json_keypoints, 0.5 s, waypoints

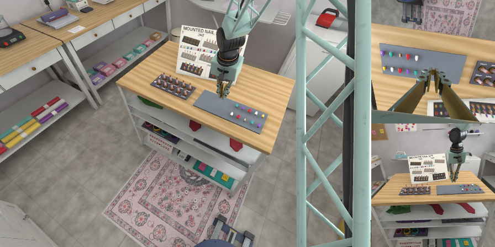R 740 433 118, 17 -1 -99, 0 100 -1, 9. Camera 44 248 777, 52 31 -80, 51 -86 0
{"arm": {"points": [720.4, 434.7, 236.5, 740.4, 418.4, 118.3, 740.3, 447.8, 117.9]}}

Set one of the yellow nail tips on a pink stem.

{"arm": {"points": [742.9, 638.2, 235.0, 763.7, 628.5, 116.8, 763.7, 648.5, 116.8]}}
